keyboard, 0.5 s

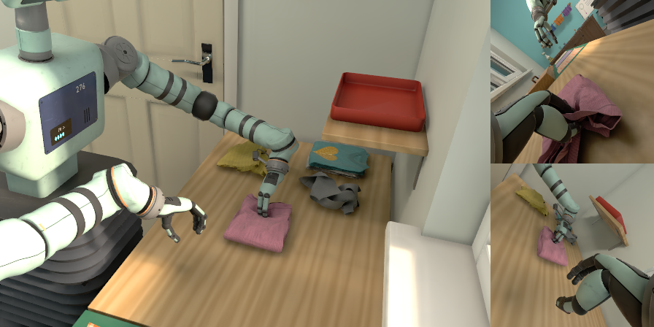R -111 580 669, 20 98 1, 83 -17 53, 33, tips 12 17 104, 18 63 105, 3 63 105. L 69 707 906, -5 98 -17, 30 18 94, 1, tips 14 -36 102, 17 -49 104, 4 -50 104. Base. Camera 723, 1 52 86, 100 -2 0

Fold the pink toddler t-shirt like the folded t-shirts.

L> s2 x1 thumb 0 -3 -2 index 0 4 -1 middle 0 3 -1
